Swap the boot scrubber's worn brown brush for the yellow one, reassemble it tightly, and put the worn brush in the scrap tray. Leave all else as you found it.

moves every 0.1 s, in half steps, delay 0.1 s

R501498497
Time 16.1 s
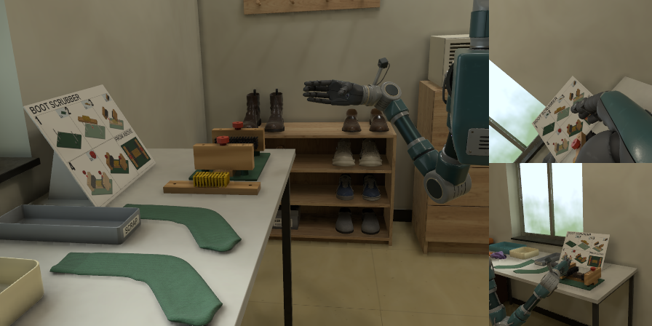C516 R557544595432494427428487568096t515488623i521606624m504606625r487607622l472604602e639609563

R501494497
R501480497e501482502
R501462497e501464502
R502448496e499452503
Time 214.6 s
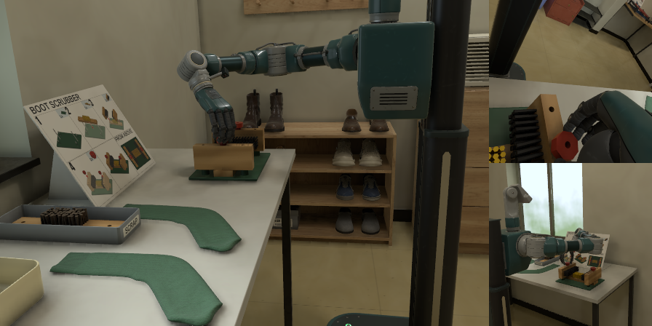C516 R482571575500600500564499423031t515523625i521570625m504568626r488566622l473567609e528524640

R502498499501524502500t502523494i500491498m500496498e516496519
R500498500500548500500t503534489i499485496m500494497
R502498499500576500500i499485496m501492497e549494552
R502498496500596500500t504529490i499484496m501491497
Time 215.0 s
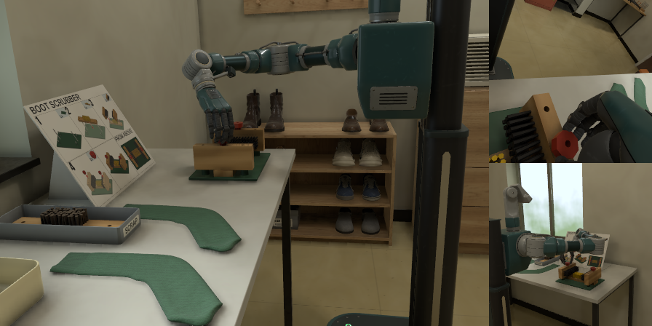C516 R482571575500600500545500411027t514527624i521570625m504568626r488563622l473566609e531524643

R502498496500606500500i499483495m501490496
R502498496500606500500t503525492i499485496m500491497e563480552
R501498495500598500500t503527491i499484496
R501498495498590501500t503524492i499486496
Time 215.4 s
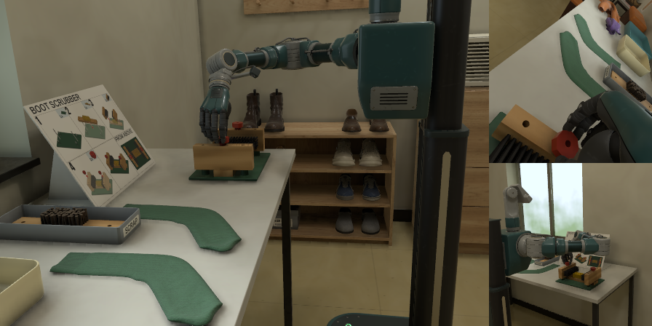C516 R482571575500600501473501404027t514526624i521569625m504568626r488563622l473566609e543521655

R500498496498584501500
R500500496500582500500i499488497
R499498498500582500500t507529490i499485496m501490496
R497498499500578500500t509533488i499484495m501489496
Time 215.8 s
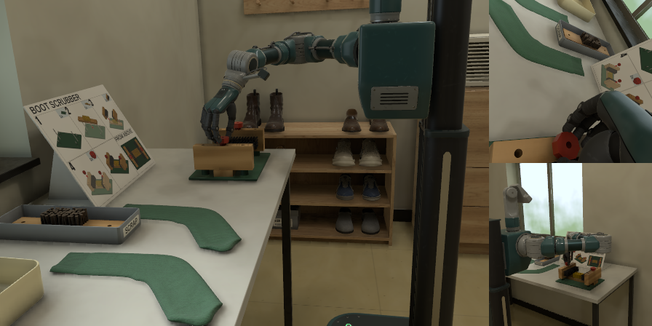C516 R483571575500600500424500435027t510526624i522568625m504569626r488563622l473566609e548517658

R497498499500568500500t511534487i498483495m500487495
R497498499500544500500e487570486
R498498501500520500500t513534487
Rt515535486
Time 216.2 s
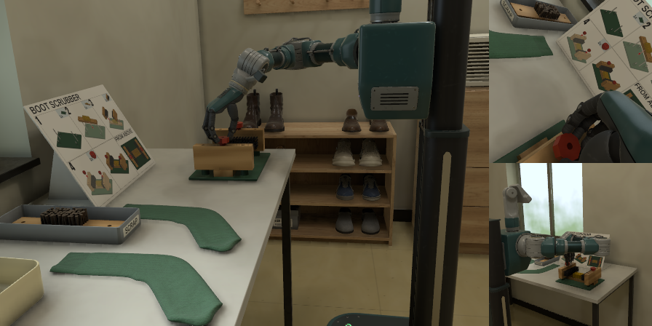C516 R483571574500600499405500468026t508527624i522567625m504569626r488563622l473566609e545521656

hold
R498498504502504499500
R498498504502512499500t516534486
R497498502502522499500
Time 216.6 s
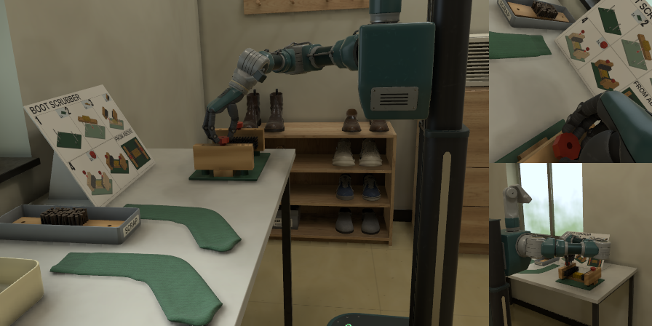C516 R483571574500600499405500469026t509527624i522567625m504569626r488563622l473566609e546525656

R497498502502534499500
R498498504502544499500
R499500503502542499500
R499500503502536499500
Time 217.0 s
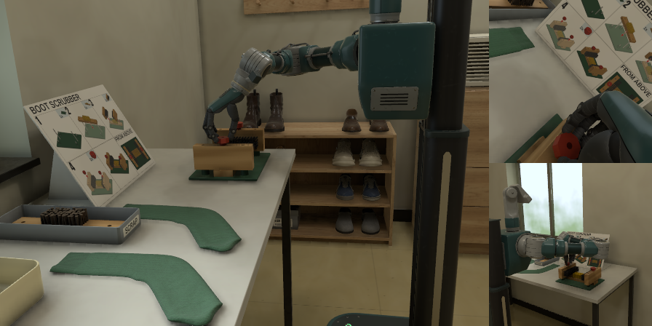C516 R483571574500600499400500491026t511527624i522567625m504569626r488563622l473566609e542526654

R499498505502524499500t515534486i498484494
hold
hold
R499498505503498501500t514529489i497486495m501488495
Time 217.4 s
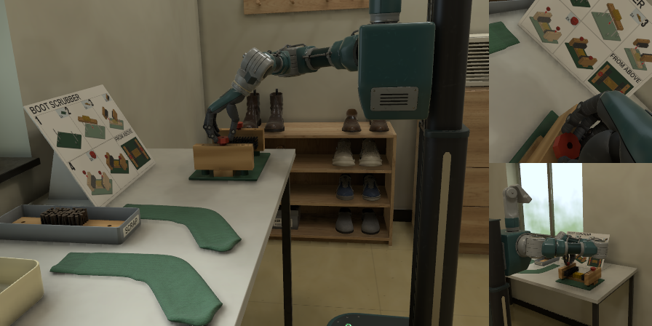C516 R483571574500600499400500502026t511527624i523567625m503569626r488563622l473566609e540527651

R498498504503492501500t506512497i498494498m501495498
Rt499500500i500501500m500501500
Rt499499500r500501500l500501500
Rt500499500i500502500m500502500r500503500l500503500
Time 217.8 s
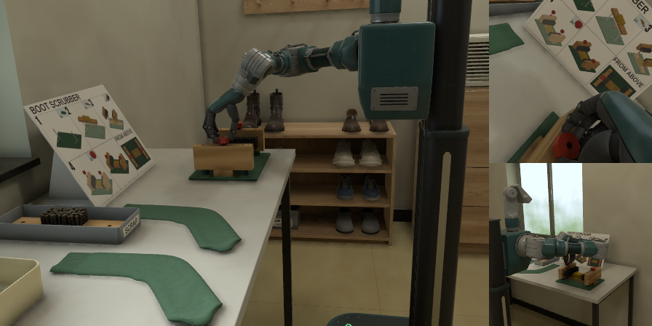C516 R482571574499600500400499498029t511525624i523569625m503570626r488563622l473566609e540527652

R501500502t500499499i500501500m500503500r500504500l500504500
Rt500497499i500504500m500505500r500506500l500506500
Rt502490500i499509500m500508500r500511500l500511500
Rt503491500m501505500r500511500
